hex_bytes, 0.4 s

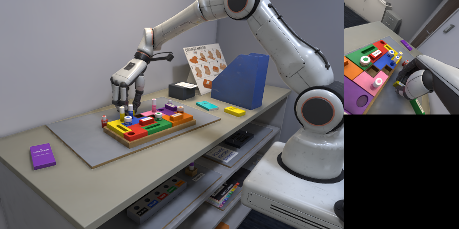R -151 360 963, 0 100 0, -68 0 -74, 12, tips 21 50 177, 34 84 178, 9 84 178, -14 57 94, -30 55 85. Base. Camera 1158, 1 36 93, 100 -3 0

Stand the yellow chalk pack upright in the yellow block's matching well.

800800800800800800FFF8028327F98017CA8018007E27FF800800800800800800800800800
